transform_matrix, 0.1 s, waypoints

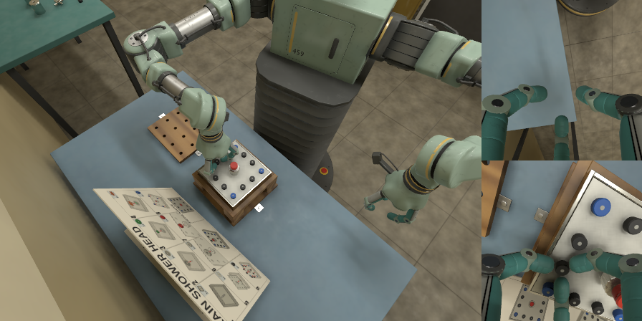R 459 -109 106, 0 0 -100, 30 95 0, 21, tips 0 -18 132, 16 9 132, -16 9 132. L 370 345 169, 0 0 -100, -100 -7 0, 39, tips 0 27 146, 24 -14 147, -24 -14 147. Base. Camera 744 160 818, -40 -26 -88, -52 85 -1
right matrix: -0.953 0.304 -0.004 0.459 0.304 0.953 0.003 -0.109 0.004 0.002 -1.000 0.106; gripper: 0.021; thumb: 0.000 -0.018 0.132; index: 0.016 0.009 0.132; middle: -0.016 0.009 0.132
left matrix: 0.074 -0.997 0.001 0.370 -0.997 -0.074 -0.001 0.345 0.001 -0.001 -1.000 0.169; gripper: 0.039; thumb: 0.000 0.027 0.146; index: 0.024 -0.014 0.147; middle: -0.024 -0.014 0.147
base: 0.000 0.000 0.000

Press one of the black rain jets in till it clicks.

right matrix: -0.954 0.299 -0.003 0.459 0.299 0.954 0.003 -0.109 0.004 0.002 -1.000 0.120; gripper: 0.022; thumb: 0.000 -0.019 0.133
left matrix: 0.074 -0.997 0.002 0.370 -0.997 -0.074 -0.001 0.344 0.001 -0.002 -1.000 0.170; thumb: 0.000 0.026 0.146; middle: -0.024 -0.015 0.147
